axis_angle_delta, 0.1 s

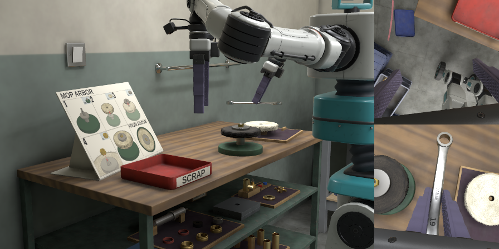R 538 -322 1004, 42 9 -90, 22 -98 0, 19. L 320 371 1074, 0 0 -100, 50 -87 0, 128. Base. Camera -359 1329 1227, 60 -79 -17, -80 -60 -1

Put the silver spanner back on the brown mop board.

right position: 0.8 -5.4 -0.7; rotation: 0.00 0.00 -1.00 0.5; gripper: 0.0
left position: 0.0 -0.1 0.0
base: 0.0 0.0 0.0
